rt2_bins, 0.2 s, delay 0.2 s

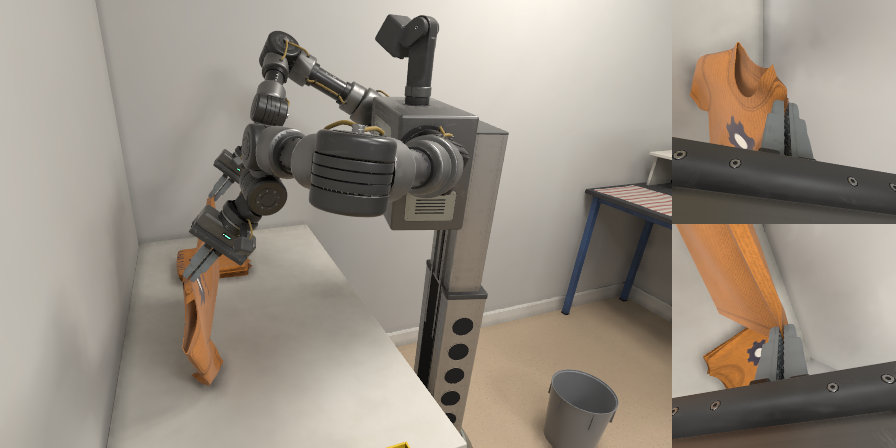R 583 -74 337, 65 6 -76, 76 7 65, 4. L 545 364 337, 65 6 -76, 76 6 65, 3. Base. Camera 346 1066 730, -9 -92 -39, -100 8 2

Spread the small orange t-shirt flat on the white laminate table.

0 120 127 118 128 133 128 246 120 127 118 128 133 128 255 128 128 128
